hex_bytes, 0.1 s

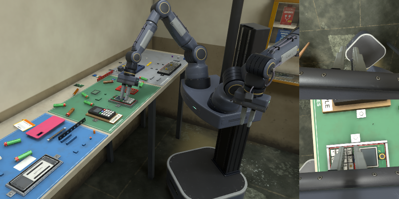R -134 641 1163, -22 87 -43, -88 0 47, 19. L 359 512 744, 0 100 0, -80 0 60, 15. Base. Camera 1535, 0 49 87, 100 -1 0

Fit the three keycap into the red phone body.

7AA8317657D17F0858D39800800800800800800DCD800800800
